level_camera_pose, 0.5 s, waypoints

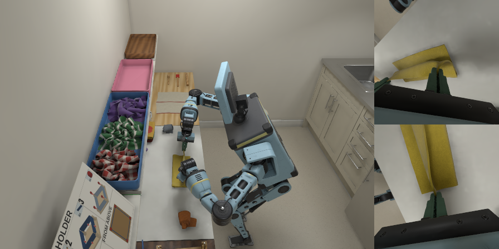R 0 1274 1344, -12 98 -13, -99 -12 1, 3. L 1 1278 1098, -12 91 39, -62 24 -75, 3. Base. Camera 1348, 1 62 78, 100 -2 0
R500818586488598487401488501003 L500820524488591539438524425003 B500500500

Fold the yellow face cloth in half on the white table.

R505826586483598488401483502004 L504827525484591537437520425004
